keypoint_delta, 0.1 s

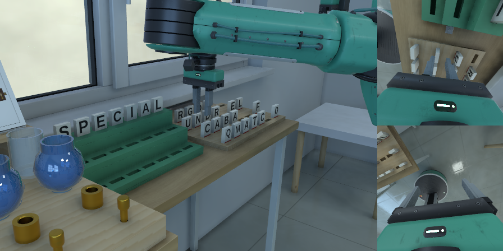R 500 104 1350, 0 100 0, 78 0 63, 110. L 45 306 1046, 0 100 0, -79 0 61, 28. Base. Camera 369, 1 32 95, 100 -2 0

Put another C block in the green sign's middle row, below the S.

R500500500 L508510503500501500500501500 B500500500
